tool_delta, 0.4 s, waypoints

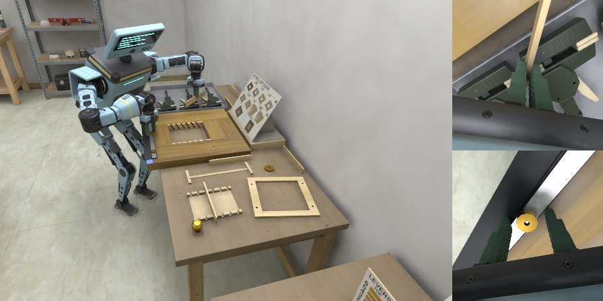R -405 841 1476, 0 100 0, 42 0 91, 44. L -179 776 1890, 0 100 0, -88 0 48, 6. Base. Camera 1712, 2 54 84, 100 -4 0

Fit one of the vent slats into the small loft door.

R500500500500500396500 L501500500500500500495 B501500500
